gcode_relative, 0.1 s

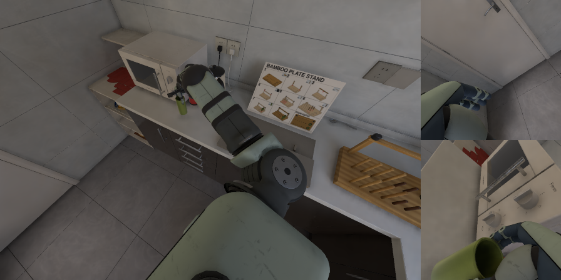R 673 -425 939, 0 0 -100, 94 -33 0, 46, tips 13 8 105, 20 68 106, 5 67 105, -8 36 47. L 411 455 1154, 0 0 -100, -82 -58 -1, 81, tips 13 10 103, 18 -89 104, 3 -89 105, -11 -90 102. Base. Head -48 56. Camera 103 -53 1501, 37 -41 -84, -74 -67 0

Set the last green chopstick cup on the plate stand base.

T1 G91 G1 X-0.7 Y-0.1 Z5.0 A0.0 B0.0 C0.0 S32.1
